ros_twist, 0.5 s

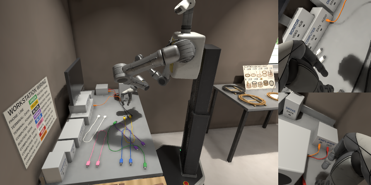R 517 -454 209, -1 9 -100, 100 -2 -1, 14, tips 15 30 134, 16 72 135, 7 47 80, -11 43 71. L 474 -37 112, -1 29 -96, -100 -1 1, 9, tips 16 -34 135, 17 -72 137, 7 -47 81, -11 -43 71. Base. Camera 225 1138 776, 11 -90 -42, -99 -12 1

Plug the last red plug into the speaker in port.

right_twist: {linear: {x: 0.034, y: -0.007, z: -0.121}, angular: {x: 0.64, y: -0.17, z: -0.82}}
right_gripper: {position: 0.013}
right_thumb: {thumb_x: 0.000, thumb_y: 0.000, thumb_z: 0.000}
right_index: {index_x: 0.000, index_y: 0.000, index_z: 0.000}
right_middle: {middle_x: 0.000, middle_y: 0.000, middle_z: 0.000}
right_ring: {ring_x: 0.000, ring_y: 0.000, ring_z: 0.000}
left_twist: {linear: {x: 0.002, y: -0.006, z: -0.036}, angular: {x: -0.03, y: -0.01, z: 0.24}}
left_gripper: {position: 0.009}
left_thumb: {thumb_x: 0.000, thumb_y: 0.000, thumb_z: 0.000}
left_index: {index_x: 0.000, index_y: 0.000, index_z: 0.000}
left_middle: {middle_x: 0.000, middle_y: 0.000, middle_z: 0.000}
left_ring: {ring_x: 0.000, ring_y: 0.000, ring_z: 0.000}
cmd_vel: {linear: {x: 0.000, y: 0.000}, angular: {z: 0.000}}
